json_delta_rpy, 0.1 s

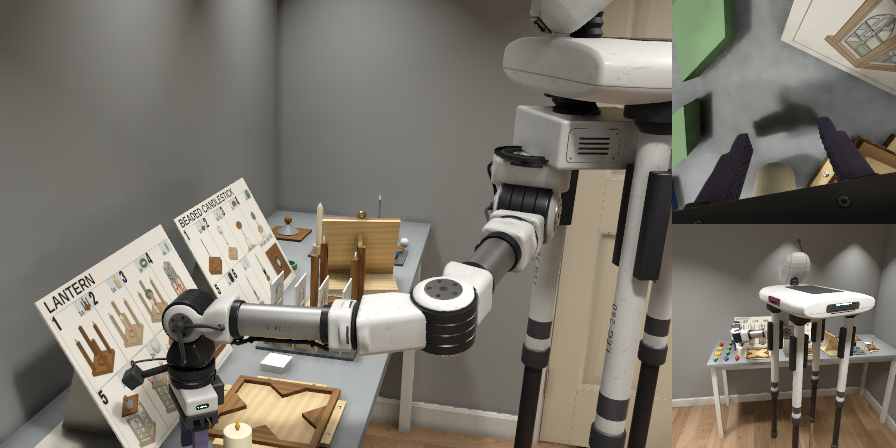R 818 197 31, 1 0 -100, 32 -95 0, 62. Base. Camera 736 1145 672, -13 -95 -28, -99 13 3

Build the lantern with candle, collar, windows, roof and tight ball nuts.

{"arm": {"position": {"x": -8.5, "y": 2.9, "z": -0.3}}}
